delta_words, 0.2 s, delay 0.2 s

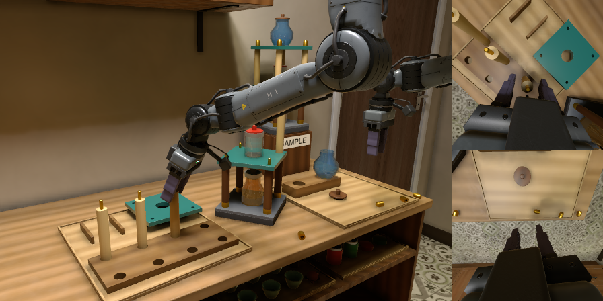R 455 291 1061, 0 100 0, 74 0 68, 36. L -131 346 851, -40 91 14, 32 0 95, 50. Base. Camera 1292, 0 27 96, 100 -1 0

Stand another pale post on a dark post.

R right 0 L right 1 down 8 close 40 B500500500
